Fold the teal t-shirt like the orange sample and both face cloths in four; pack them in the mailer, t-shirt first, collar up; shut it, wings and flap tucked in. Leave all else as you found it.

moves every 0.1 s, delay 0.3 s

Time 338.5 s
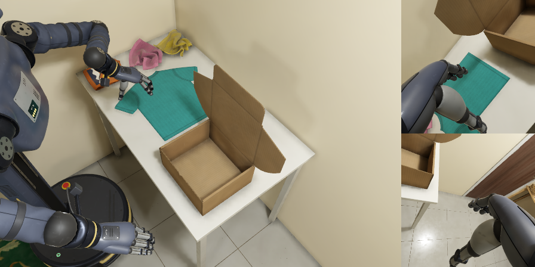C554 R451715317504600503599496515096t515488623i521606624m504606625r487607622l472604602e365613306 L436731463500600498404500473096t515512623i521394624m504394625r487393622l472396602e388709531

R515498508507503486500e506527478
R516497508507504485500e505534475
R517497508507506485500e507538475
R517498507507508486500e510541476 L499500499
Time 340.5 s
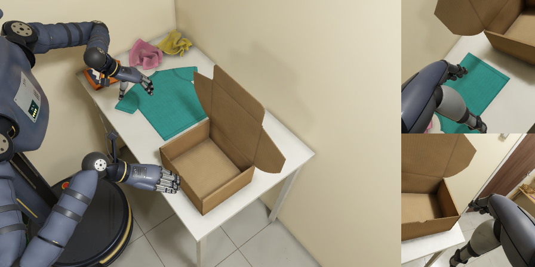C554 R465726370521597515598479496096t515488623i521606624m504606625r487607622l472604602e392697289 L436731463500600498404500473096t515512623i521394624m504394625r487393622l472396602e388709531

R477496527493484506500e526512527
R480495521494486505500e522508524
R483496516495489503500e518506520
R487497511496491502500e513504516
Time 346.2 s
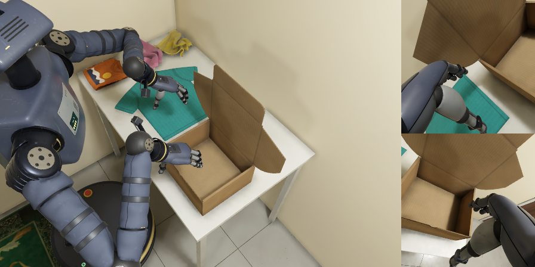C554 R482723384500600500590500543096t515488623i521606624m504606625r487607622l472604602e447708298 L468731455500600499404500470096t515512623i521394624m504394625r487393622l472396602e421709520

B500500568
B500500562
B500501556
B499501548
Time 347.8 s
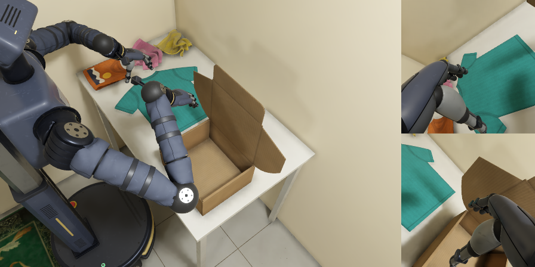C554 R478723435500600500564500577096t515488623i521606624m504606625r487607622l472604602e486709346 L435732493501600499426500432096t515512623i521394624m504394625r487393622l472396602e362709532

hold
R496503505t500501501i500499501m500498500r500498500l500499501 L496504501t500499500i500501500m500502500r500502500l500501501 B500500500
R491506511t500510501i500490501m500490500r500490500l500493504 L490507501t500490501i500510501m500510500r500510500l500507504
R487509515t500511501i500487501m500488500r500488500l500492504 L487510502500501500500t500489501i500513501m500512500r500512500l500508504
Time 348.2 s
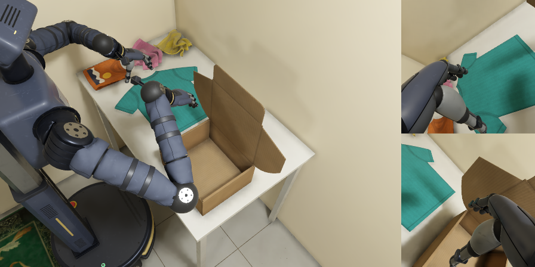C554 R478723435500600500564500577096t515488623i521606624m504606625r487607622l472604602e486709347 L435731493501600499426500432096t515512623i521394624m504394625r487393622l472396602e362709532

R486511516t500515501i500487500m500488500r500488500l501492504 L486511502t500485501i500514501m500512500r500512500l501508504
R486513517t500513500i500488500m500488500r500488500l501491504 L485513502500501500500t500487500i500512500m500512500r500512500l501509504
R486514517t500513500i500488500m500488500r500488500l500492503 L484514501t500487500i500512500m500512500r500512500l500508503
R486516517500499500500t500512500i500487500m500488500r500488500l500490502 L484516502501501501500t500488500i500511500m500512500r500512500l500510502
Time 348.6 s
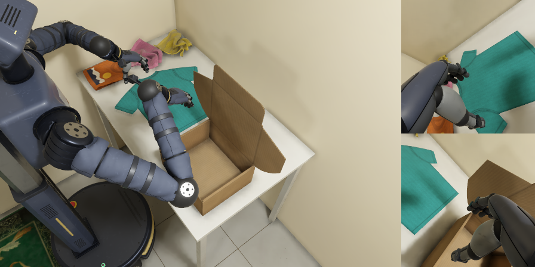C554 R474726440500600500564500577082t515498624i521594625m504596625r488596622l472597606e486711352 L431735494501600499426500433083t515502624i521406625m504404625r488404622l472403606e358710532

R486518516t500512500i500488500m500488500r500488500l500487501 L484517502t500488500i500512500m500512500r500512500l500513501
R488520513t500510500i500488500m500488500r500488500l500489500 L483518502500501500500t500490500i500512500m500512500r500512500l500511500
R491521510t500509500i500495500m500490500r500493500l500490499 L484519502500502500500t500491500i500506500m500510500r500507500l500510500
R493523508t500502500i500496500m500495500r500495500l500497500 L485520502t500498500i500505500m500505500r500505500l500503500
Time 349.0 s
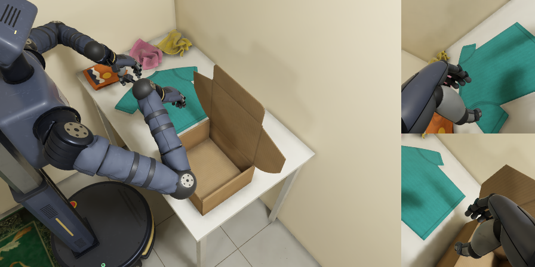C554 R468733447500600500563500577052t515513624i521579625m504582625r488582622l472586610e484716360 L424741494500600500425500434053t515487624i521420626m504419625r488418622l472414610e349711532

R495524506t500502500m500497500r500497500l500496500 L486521502t500498500i500502500m500503500r500503500l500504500
R495526505l500497500 L486521501i500503500m500501500l500503500
R496527505t501509498i500495499m500497499 L486521501t500492498i500505499m500503499
R496527504t500502500i500498500m500499500e494508496 L488520501t500498500i500501500m500501500
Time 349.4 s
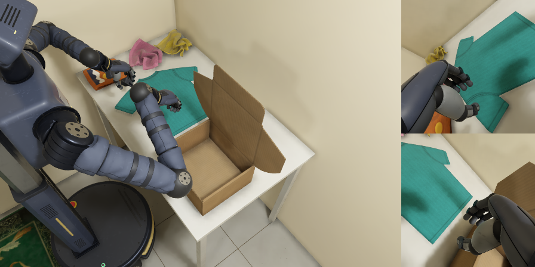C554 R464743452500600500563500577034t515522624i521571625m504571625r488572622l472575609e481722364 L418750495500600500424500435034t515478624i521430626m504429625r488428622l472425610e338710532

R497527503t500508498i500496499m500498499 L489520501i500499500
R498527502t499497501i500502501m500501501 L490520501i500497500e489497498
R498527502m500501500 L491520501m500499500
R498525501 L492519501
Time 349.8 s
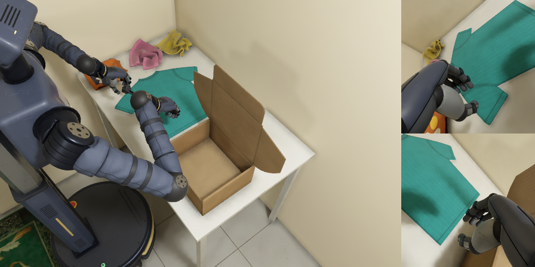C554 R462754454500600500563500577026t516526624i521567625m504568625r488570622l472572609e478726362 L412759496500600500424500435027t515474624i521433625m504431625r488430622l472428610e330710530

R499524501i500501500 L493517500500499500500
R500521501 L494514500
R499517500 L495513500
R500510500 L497508501
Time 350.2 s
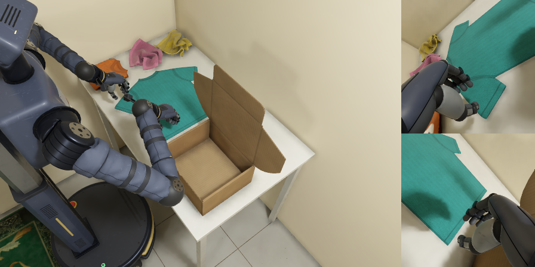C554 R461766454500600500563500577029t515524624i521569626m504569625r488570622l472572609e474730360 L408768496500600500424500435030t515476624i521431625m504430625r488430622l472428610e325710529

hold
hold
hold
hold
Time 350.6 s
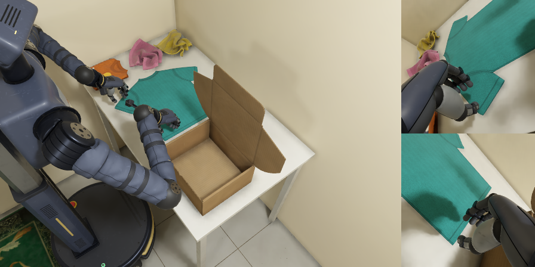C554 R462772455500600500563500577030t515524624i521569626m504569625r488570622l472572609e472732359 L407772496500600500424500435031t515476624i521431625m504430625r488430622l472428610e323711528

hold
R500499501
R500499502
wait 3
R499499500
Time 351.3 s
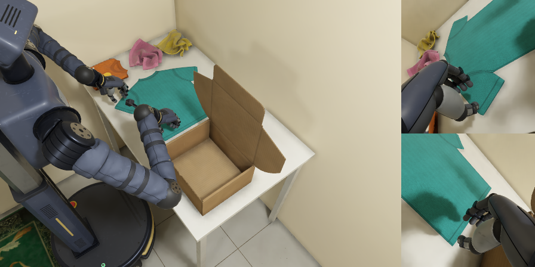C554 R462772455500600500563500577030t515524624i521569626m504569625r488570622l472572609e472732359 L407772496500600500424500435031t515476624i521431625m504430625r488430622l472428610e323711528

Le494509493
Le489516487
Le487517485
Le489516484
Le489518482
Le489519480
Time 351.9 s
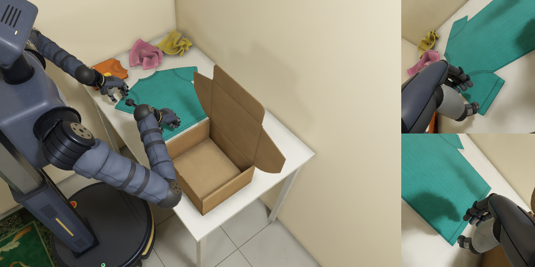C554 R462772455500600500563500577030t515524624i521569626m504569625r488570622l472572609e472732359 L407772496500600500424500435031t515476624i521431625m504430625r488430622l472428610e321714526

Le489520478
Le490520476
R500500500 Le490521473
Le492520473
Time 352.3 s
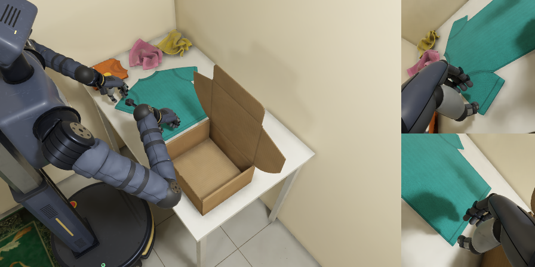C554 R461771455500600500563500577030t515524624i521569626m504569625r488570622l472572609e472732359 L407772496500600500424500435031t515476624i521431625m504430625r488430622l472428610e315721518

hold
hold
hold
R500504500 L500504500
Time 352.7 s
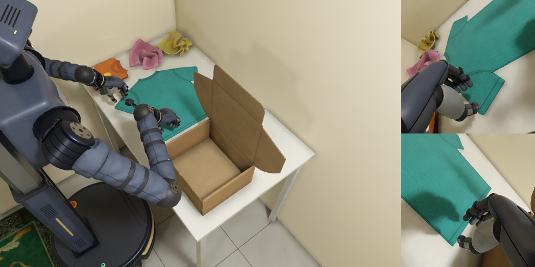C554 R461771455500600500563500577030t515524624i521569626m504569625r488570622l472572609e472732359 L407772496500600500424500435031t515476624i521431625m504430625r488430622l472428610e311730507

R500508500 L499508500
R499511499 L499511500
R499512500 L499513500
R499514500 L499514500
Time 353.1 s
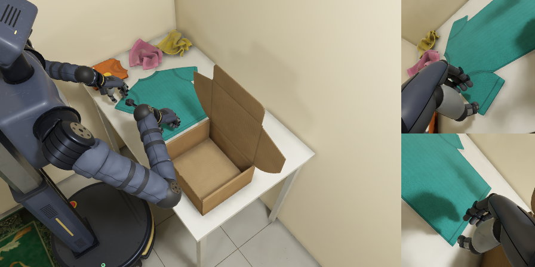C554 R462772455500600500563500577030t515524624i521569626m504569625r488570622l472572609e472732359 L407772496500600500424500435031t515476624i521431625m504430625r488430622l472428610e311731506

R499514500e498501499 L499514500
R499514500 L499514500
R500513500 L499513500
R499512499 L499511500
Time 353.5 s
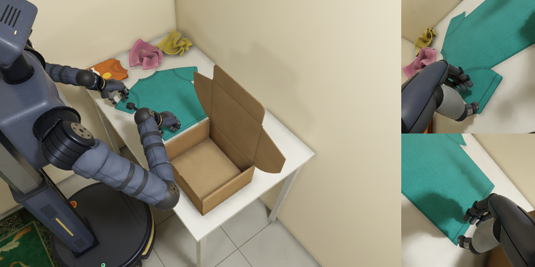C554 R461777455500600500563500577030t515524624i521569626m504569625r488570622l472572609e470734358 L406778497500600500424500435031t515476624i521431625m504430625r488430622l472428610e310731505

R499509499 L499509501
R500505500 L500505500
hold
R500500500
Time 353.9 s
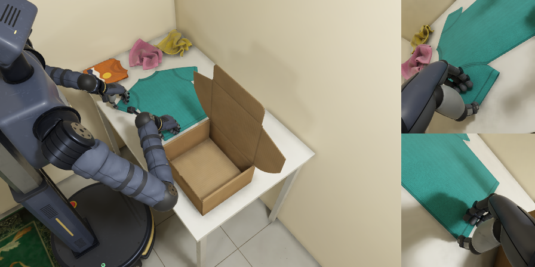C554 R461783455500600500563500577030t515524624i521569626m504569625r488570622l472572609e469735358 L406783497500600500424500435031t515476624i521431625m504430625r488430622l472428610e309732503

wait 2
Ri500501500
hold
R501501500 Li500500501
hold
Lt500499500
Lm500501501
hold
Lm500501500
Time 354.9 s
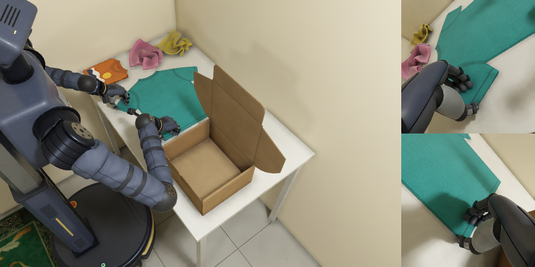C554 R461785455500600500563500577030t515524625i521569625m504569625r488570622l472572609e469735358 L406784497500600500424500435030t515476624i521431626m504430625r488430622l472428610e309732503

R500501500 L500502500i500499500m500500499
R500502500 L500503500i500499499
R500503500 L500504500m500499500
Ri500501500
Lt501500500
Rm500500501 Lt501501500
hold
Rt500506500i500496500m500496500r500495500l500495500 Lt500496500i500503500m500504500r500505500l500505500
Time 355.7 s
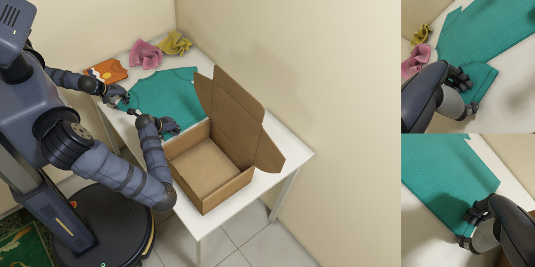C554 R461785455500600500563500577030t515524625i521569625m504569625r488570622l472572609e468735358 L406785497500600500424500435030t515475624i521431625m504431625r488430622l472428610e309732502

R501503500m500495500 L501503501
R501503501i500496500m500495500r500495500l500495500 L502503502m500504500r500505500l500505500
R501503502t500505500i500496500m500495500r500495500l500495500 Lt501495500i500503500m500505500r500505500l500506500
R501503502t500504500i500496500m500495500r500495500l500495500 L502503502i500503500r500505500l500506500
R501503501t500505500i500496500m500495500r500495500l500495500 L502503503t501495500m500504500r500505500l500506499
R501503501t500505500i500496500m500495500r500494500l500495500 Lt501495500i500503501m500505500r500505500l500507499
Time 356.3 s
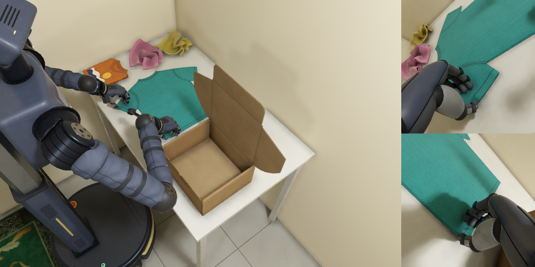C554 R461785455500600500563499577021t515529625i521566625m504565625r488565622l472567609e469735358 L406785497500600500424500435024t514473624i521434625m504434625r488435622l472433610e309732503

R502503501t500505500i500496500m500495500r500495500l500495500 L502503502t500495500i500503501r500505500l500506500
R501503502t500505499i500496500m500495500r500494500l500495500 L502504502t500495500i500504500m500505500r500505500l501505500
R501503502t500505499i500496500m500495500r500494500l501495500 L502504502t500495500i500505500m500505500r500505500l501505500
R501503501t500505499i500496500m500495500r500494500l501495500 L501504502t501494500i500505500m500505500r500505500l500505500
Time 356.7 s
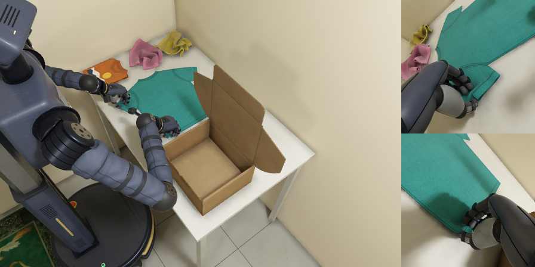C554 R462785456500600500563499577012t515534625i521561625m504560625r488560622l472562609e469735358 L407785497500600500424500435018t515470624i521437625m504439625r488440622l472439609e310733503

R501503501t500504500i500496500m500495500r500494500l500495500 L502504503t501494500i500504500m500505500r500506500l500505500
R501503501t500504500i500496500m500495500r500495500l500495500 Lt501493500i500505500m500505500r500506500l500504500
Rt500506500i500496500m500495500l500496500 Lt501493499i500505500m500505500
Rt500502499i500495500m500500499 L500504501t501498499i500505500m500505500
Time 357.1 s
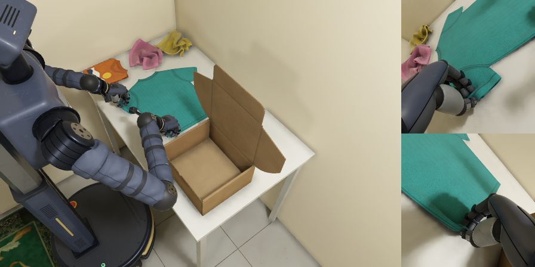C554 R463785457500600500563500577001t515539624i521556625m504554625r487552622l473555609e469735359 L408785498500600500424500435006t514465625i521443625m504445625r488447622l472447609e310733503

Ri500494499 Li500506499m500505500
Ri500493498 Lt501490497m500502498
Rt501519494i499492497m500494498 Lt503474491i499511495m500505497
Rt503534485i498485493m501490496 Lt505460480i498518490m501508494
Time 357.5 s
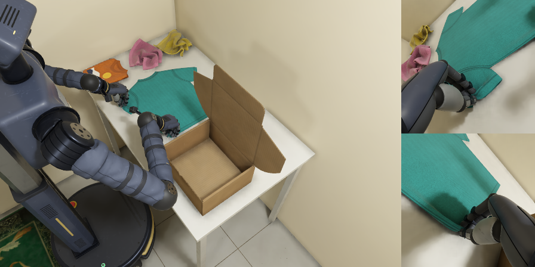C554 R463784457500600500563499578000t515538626i521553626m504552626r487547622l472550609e469735359 L408784498500600500424500435000t514463625i521447626m504449626r487452622l472451609e311733503

Rt506546475i498478488m501487494 Lt506455475i498522488m501511494
Lt506457475i498524488
hold
Ri499475487m503489494
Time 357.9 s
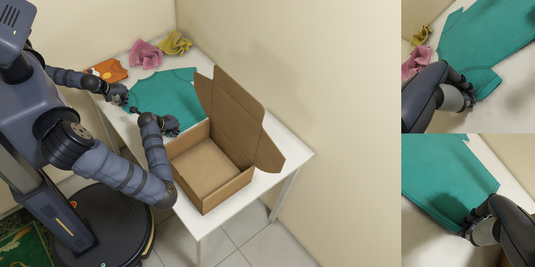C554 R463785457500600500563500577000t515538625i520552626m504551625r487547622l472549609e469735359 L408785498500600500424500435000t515461625i521447626m504451625r488453622l472451609e311733503

Rt505542475i498474487
Lm501512493
R500501501 L501497501
R500497501 L502488502
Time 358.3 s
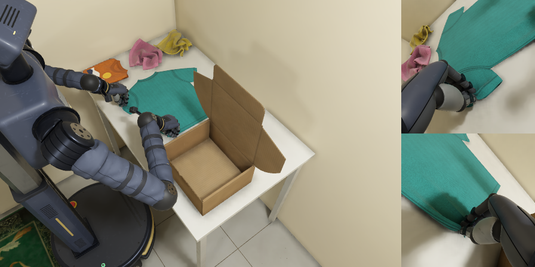C554 R463784457500600500563500577000t516542625i521554626m502547624r488547622l472549609e469735359 L408785498501600500424501435000t515460625i521447626m504451625r488453622l472451609e310733503

R501494502499500501500 L504481504499500501500t506458475i498526487
R502493502499500501500 L506479504
R502494502499500501500 L508481505499500502500
R502495502498500502500 L510483507499500502500
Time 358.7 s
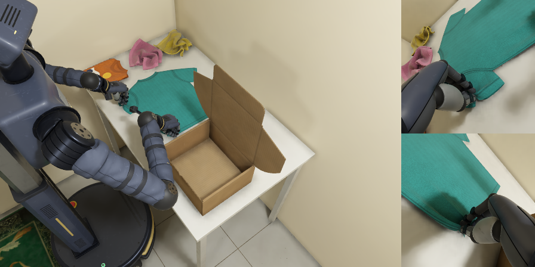C554 R463784457500600500563500577000t517544624i522555627m503547623r488547622l472549609e469735359 L409781499500600500424500435000t515460625i521446626m504451625r488453622l472451609e311733504

R504496503497500502500 L513484509498500502500
R504496503497500502500 L515485511497500503500
R504496503497500502500 L517487512497500503500
R505496503497500503500 L518488513498500503500
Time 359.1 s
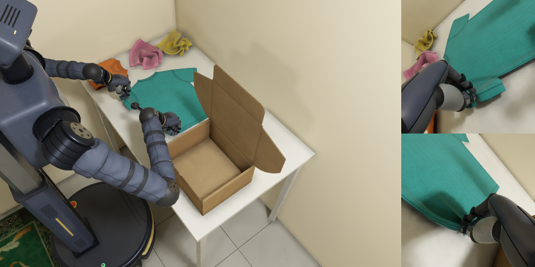C554 R464781458498600498563503577000t517544624i522555627m503546623r487547622l472549609e470734361 L412774501498600498424497435000t515460625i521446626m504451625r488453622l472451609e316733507

R506497504497500503500 L520490514498500503500
R506497505497500503500 L521492515497500504500
R506498505496500503500 L521494515496500504500
R506498504496500503500e506494510 L522495515497500503500
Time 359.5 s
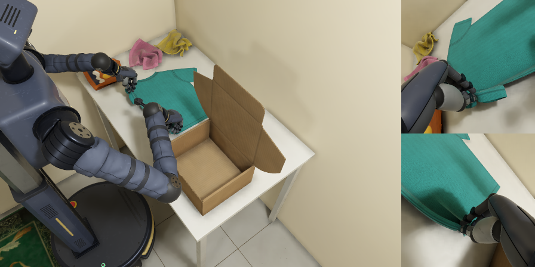C554 R465780459494600493563509577000t517544624i522555627m503546623r488547622l472549609e472732364 L419768506493600494425491435000t515460625i521446626m504451625r488453622l472451609e325734511

R506499504496500503500 L522497515497500503500
R506500504496500503500 L522499516497500504500
R506500505496500503500 L522501516497500504500
R506500505496500503500 L521504515497500503500
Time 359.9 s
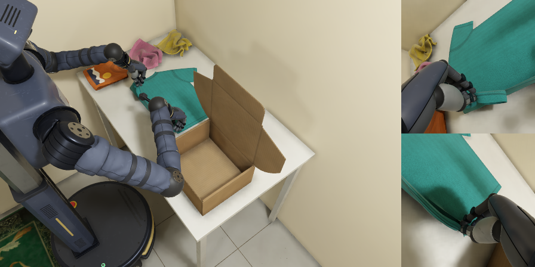C554 R468779461489599487562517576000t517544624i522556627m503546623r488547622l472549609e474731368 L429765513487599489425483436000t515460625i521446626m504451625r488453622l472451609e338735513

R506500504496500503500 L520506514497500503500
R505501503497500503500 L519508514497500503500
R505502503497500503500 L518509513498500503500
R505502503497500502500 L517511512498500503500
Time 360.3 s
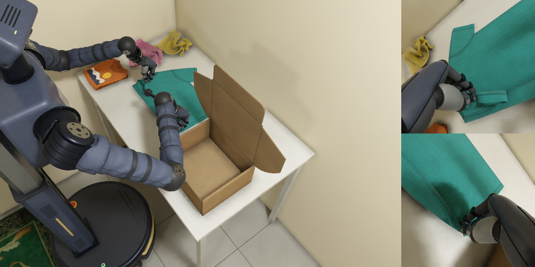C554 R471779463485597481561525575000t517544624i522556627m503546623r488547622l472549609e475729373 L438766520482597484427475437000t515459625i521446626m504451625r488453622l472451609e350734515

R504502503498500502500 L515513510498500502500
R503503503498500502500 L513514509498500502500
R502504503498500502500 L510515508
R502504502498500501500 L509516506499500501500
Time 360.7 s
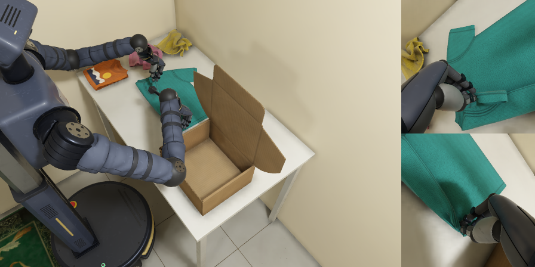C554 R473779464481595477560530574000t517544624i522556627m503546623r488547622l472549609e476728376 L445770525477595480428470438000t515459625i521446626m504451625r488453622l472451609e359733515

R502504501 L506517504
R501504500 L504517503
R500504500 L502513501
R500502500 L500506500
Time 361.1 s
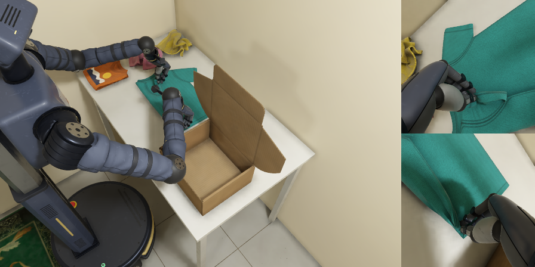C554 R474781465479594474560534573000t517544624i522556627m503546623r488547622l472549609e475728379 L450777529474594478429466439000t515459625i521446626m504451625r488453622l472451609e365733514

hold
hold
hold
R501500500t504535480i497475489m502494497r500502500l500502500 L501499501500500501500t505462479i498522489m501509495r500498500l500498500
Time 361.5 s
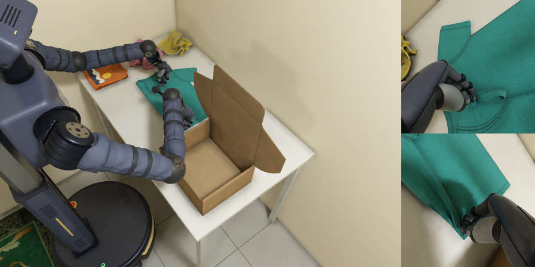C554 R474782465479594474560534573000t517544624i522556627m503546623r488547622l472549609e475728379 L451782529475594478429466439000t515459625i521446626m504451625r488453622l472451609e366734512

R501499501t501514492i498491496m501504500r499507501l498510501 L502499501t502482491i499507496m500497498r500492500l498492501
R502499501t499489499i499509499m500515501r499522502l499516501 L502499501t500507499i500491499m500488500r499482500l499482501
R502499501t499479501i499510498m501520502r500517500l500517500 L502499501t500517500i500484500m500482501r500480500l500481500
R502499502t498476501i500514498m501520501 L502498501t500521501i500484499m500483501
R502498502t499484501i500509499m501512501r501506498l501507499 L502498501t500514501i500490500l501493499
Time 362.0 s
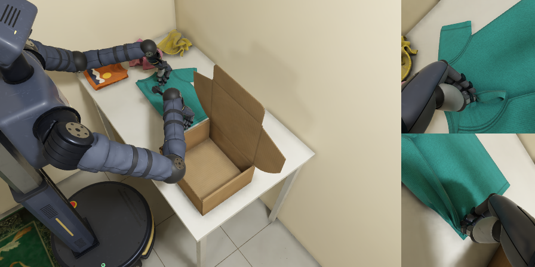C554 R474782465479594474560534573000t516545624i521557627m503548624r487549622l472552609e475728379 L451781529474594478429466439000t515459624i521445626m504450625r488450622l472449609e367734513

Rt500495500i500504500m500504500l501505499 L502499501t500504500i500498500m500496500
R502499501t500501500 L502499501i500501500
R502499501m500499500 L502499501m500501500
R502499501i500499500 L502499501
